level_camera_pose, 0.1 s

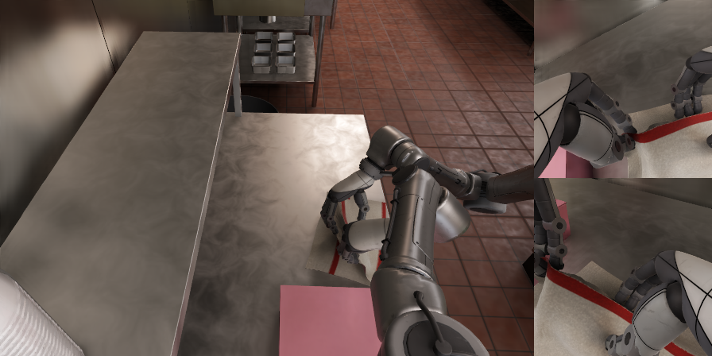R 202 748 571, 7 90 -42, -100 7 -1, 42, tips 14 22 134, 25 80 135, 6 80 135, -11 81 132. L 197 698 470, 0 98 21, 100 1 -4, 0, tips 18 -46 132, 26 -58 135, 3 -54 134, -11 -51 131. Camera 787, 0 71 71, 100 0 0
R550687393507590458400507499042t500500500i500500500m500500500r500500500 L549675368500598521600501496000t500500500i500500500m500500500r500500500

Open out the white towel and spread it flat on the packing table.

R550688393512590458401513499035t501504500i500496500m500495500r500494500 Lt505461476i494526487m503510494r500498500
